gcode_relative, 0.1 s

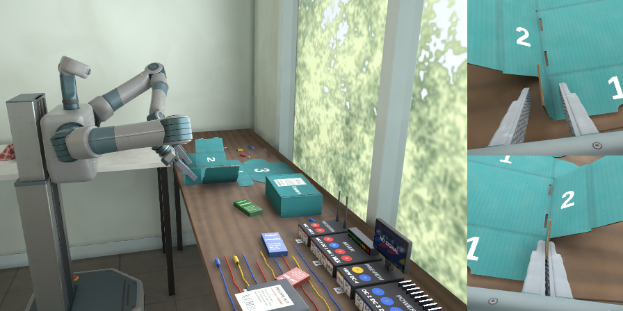R 547 -103 35, 67 -6 -74, -2 -100 7, 2. L 546 131 40, 55 -1 -83, -3 -100 -1, 44. Base. Camera 388 -1771 655, 19 94 -30, 98 -20 -1

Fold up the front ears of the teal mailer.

T1 G91 G1 X0.0 Y0.0 Z0.0 A0.0 B0.0 C0.0 S0.4
T2 G91 G1 X0.3 Y-0.9 Z-0.8 A0.7 B-0.6 C0.2 S43.6
